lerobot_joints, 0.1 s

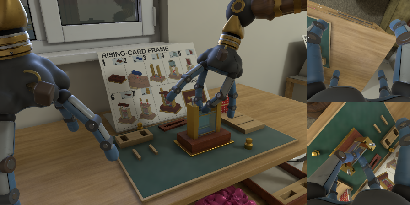R joints 71 54 -103 91 75 -67 27, 622 -285 872, 4 42 -91, 100 -9 1, 2, tips 0 -10 179, 121 0 174, 0 12 179, -120 0 174. L joints 62 36 -98 111 40 -97 13, 547 143 906, 1 -10 -100, -83 56 -7, 195, tips 0 110 179, 110 0 179, 0 -110 179, -110 0 179. Torso joints 521. Base. Camera 154 155 1127, 81 -47 -35, -52 -85 -5
{"right_j1.pos": 70.7, "right_j2.pos": 53.6, "right_j3.pos": -103.1, "right_j4.pos": 91.2, "right_j5.pos": 74.8, "right_j6.pos": -67.2, "right_j7.pos": 26.8, "right_grip.pos": 1, "right_thumb_x.pos": 0.0, "right_thumb_y.pos": -10.3, "right_thumb_z.pos": 178.7, "right_index_x.pos": 120.7, "right_index_y.pos": 0.1, "right_index_z.pos": 174.4, "right_middle_x.pos": -0.1, "right_middle_y.pos": 11.8, "right_middle_z.pos": 179.1, "right_ring_x.pos": -120.4, "right_ring_y.pos": -0.1, "right_ring_z.pos": 174.3, "left_j1.pos": 62.3, "left_j2.pos": 36.0, "left_j3.pos": -97.8, "left_j4.pos": 110.8, "left_j5.pos": 39.8, "left_j6.pos": -97.4, "left_j7.pos": 12.8, "left_grip.pos": 100, "left_thumb_x.pos": 0.0, "left_thumb_y.pos": 109.8, "left_thumb_z.pos": 178.8, "left_index_x.pos": 109.8, "left_index_y.pos": 0.0, "left_index_z.pos": 178.8, "left_middle_x.pos": 0.0, "left_middle_y.pos": -109.8, "left_middle_z.pos": 178.8, "left_ring_x.pos": -109.8, "left_ring_y.pos": 0.0, "left_ring_z.pos": 178.8, "t1.pos": 521.4, "forward.pos": 0.0, "left.pos": 0.0, "turn_left.pos": 0.0}

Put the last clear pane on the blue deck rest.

{"right_j1.pos": 70.7, "right_j2.pos": 53.6, "right_j3.pos": -103.1, "right_j4.pos": 91.2, "right_j5.pos": 74.8, "right_j6.pos": -67.2, "right_j7.pos": 26.8, "right_grip.pos": 4, "right_thumb_x.pos": 0.0, "right_thumb_y.pos": -13.8, "right_thumb_z.pos": 178.6, "right_index_x.pos": 123.6, "right_index_y.pos": 0.1, "right_index_z.pos": 173.0, "right_middle_x.pos": -0.2, "right_middle_y.pos": 15.2, "right_middle_z.pos": 179.0, "right_ring_x.pos": -123.4, "right_ring_y.pos": -0.1, "right_ring_z.pos": 172.7, "left_j1.pos": 62.3, "left_j2.pos": 36.0, "left_j3.pos": -97.8, "left_j4.pos": 110.8, "left_j5.pos": 39.8, "left_j6.pos": -97.4, "left_j7.pos": 12.8, "left_grip.pos": 100, "left_thumb_x.pos": 0.0, "left_thumb_y.pos": 109.8, "left_thumb_z.pos": 178.8, "left_index_x.pos": 109.8, "left_index_y.pos": 0.0, "left_index_z.pos": 178.8, "left_middle_x.pos": 0.0, "left_middle_y.pos": -109.8, "left_middle_z.pos": 178.8, "left_ring_x.pos": -109.8, "left_ring_y.pos": 0.0, "left_ring_z.pos": 178.8, "t1.pos": 521.4, "forward.pos": 0.0, "left.pos": 0.0, "turn_left.pos": 0.0}
